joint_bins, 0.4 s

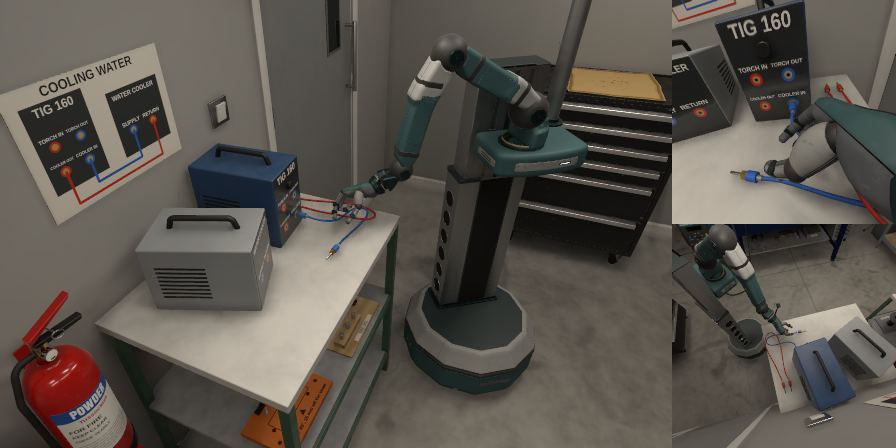R joints 88 50 117 -46 66, 117 -596 934, 57 -53 -63, -71 -71 -4, 20, tips 15 23 125, 15 71 126, 6 43 74. Torso joints 720. Base. Camera 1212 -798 1725, -80 13 -59, 18 98 -3

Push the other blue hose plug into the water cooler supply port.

124 129 131 119 105 53 128 128 128 128 128 128 128 128 128 128 128 128 128
